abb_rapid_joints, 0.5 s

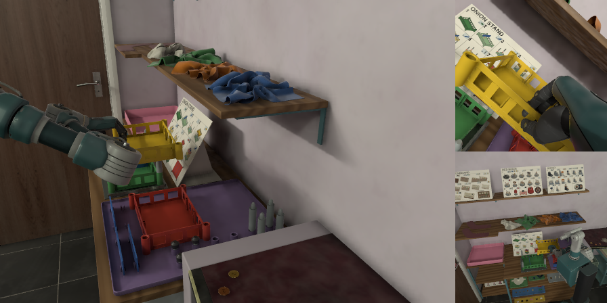R joints 55 36 -84 140 -8 -112 86, 452 -55 234, 47 -10 -88, 87 -15 48, 0, tips 16 38 124, 22 54 125, 4 51 124, -13 48 121, -27 56 109. Torso joints 745. Base. Camera -67 -1144 679, 64 67 -38, 73 -69 1
MoveAbsJ [55.2,35.8,-83.5,139.5,-7.8,-112.3,86.4], vmax, fine, tool0;
g_MoveTo 0.0;
Set_thumb [16.0,37.9,124.0];
Set_index [21.5,53.8,125.1];
Set_middle [4.2,50.5,124.2];
Set_ring [-12.8,48.3,121.5];
Set_little [-27.2,56.4,109.3];
Set_torso [745.2];
Set_base [0.0,0.0,0.0];

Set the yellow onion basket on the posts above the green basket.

MoveAbsJ [51.9,12.0,-81.8,122.0,-15.4,-115.3,78.7], vmax, fine, tool0;
Set_thumb [14.9,52.4,118.9];
Set_index [20.5,44.3,121.4];
Set_middle [4.5,48.9,123.2];
Set_little [-25.7,54.4,108.6];
Set_torso [746.1];
